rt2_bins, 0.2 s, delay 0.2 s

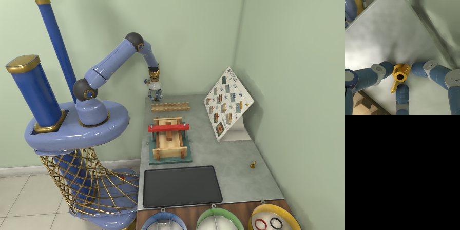R 383 390 16, 0 0 -100, 93 37 0, 27, tips 0 -22 147, 18 11 147, -19 11 147. Base. Camera 420 -879 817, 5 80 -60, 100 -8 -2

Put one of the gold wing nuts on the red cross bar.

0 128 128 128 128 128 128 227 128 130 128 126 128 128 129 127 128 128 128 128
